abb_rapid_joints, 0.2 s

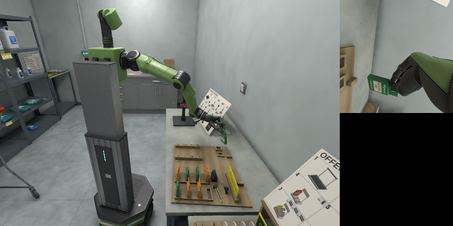R joints -57 70 79 -74 77, 36 -763 1017, -73 -56 -38, 57 -81 10, 0, tips 15 40 124, 23 53 125, 6 52 125, -10 43 56. Torso joints 883. Base. Camera -981 -671 1579, 88 22 -42, 25 -97 1
MoveAbsJ [-57.2,70.4,78.5,-74.5,76.9], vmax, fine, tool0;
g_MoveTo 0.0;
Set_thumb [15.0,39.6,123.9];
Set_index [23.3,53.4,125.2];
Set_middle [6.2,52.3,125.0];
Set_ring [-9.9,43.4,56.0];
Set_torso [882.6];
Set_base [0.0,0.0,0.0];

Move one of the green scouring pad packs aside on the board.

MoveAbsJ [-54.8,67.6,79.2,-76.8,75.7], vmax, fine, tool0;
Set_thumb [15.0,47.8,121.2];
Set_index [22.5,49.6,123.9];
Set_middle [5.4,47.4,123.0];
